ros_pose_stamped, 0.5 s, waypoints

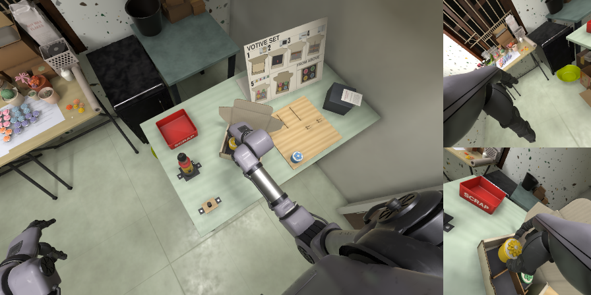R 441 -284 126, 1 0 -100, 98 -19 1, 26, tips 15 19 124, 23 74 126, 5 45 63, -12 43 55, -28 40 51. L 487 386 229, 0 0 -100, -100 0 0, 96, tips 15 12 123, 26 -105 124, 5 -106 125, -16 -106 122, -40 -102 103. Base. Camera 205 -34 930, 29 -22 -93, -60 -80 0
right_pose: {position: {x: 0.4412, y: -0.2840, z: 0.1258}, orientation: {x: 0.772, y: 0.636, z: 0.003, w: 0.001}}
right_gripper: {position: 0.0257}
right_thumb: {thumb_x: 0.0151, thumb_y: 0.0187, thumb_z: 0.1243}
right_index: {index_x: 0.0229, index_y: 0.0742, index_z: 0.1257}
right_middle: {middle_x: 0.0050, middle_y: 0.0446, middle_z: 0.0630}
right_ring: {ring_x: -0.0118, ring_y: 0.0430, ring_z: 0.0555}
right_little: {little_x: -0.0277, little_y: 0.0397, little_z: 0.0512}
left_pose: {position: {x: 0.4867, y: 0.3862, z: 0.2291}, orientation: {x: -0.707, y: 0.707, z: 0.000, w: 0.000}}
left_gripper: {position: 0.0960}
left_thumb: {thumb_x: 0.0150, thumb_y: 0.0120, thumb_z: 0.1231}
left_index: {index_x: 0.0259, index_y: -0.1054, index_z: 0.1244}
left_middle: {middle_x: 0.0050, middle_y: -0.1062, middle_z: 0.1253}
left_ring: {ring_x: -0.0161, ring_y: -0.1063, ring_z: 0.1217}
left_little: {little_x: -0.0397, little_y: -0.1020, little_z: 0.1032}
base: {forward: 0.0000, left: 0.0000, turn_left: 0.000}

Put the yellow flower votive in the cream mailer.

right_pose: {position: {x: 0.4396, y: -0.2860, z: 0.0648}, orientation: {x: 0.772, y: 0.635, z: 0.003, w: 0.000}}
right_gripper: {position: 0.0108}
right_thumb: {thumb_x: 0.0180, thumb_y: 0.0364, thumb_z: 0.1211}
right_index: {index_x: 0.0220, index_y: 0.0576, index_z: 0.1216}
right_ring: {ring_x: -0.0116, ring_y: 0.0431, ring_z: 0.0555}
right_little: {little_x: -0.0274, little_y: 0.0398, little_z: 0.0511}
left_pose: {position: {x: 0.4868, y: 0.3862, z: 0.2289}, orientation: {x: -0.707, y: 0.707, z: 0.000, w: 0.000}}
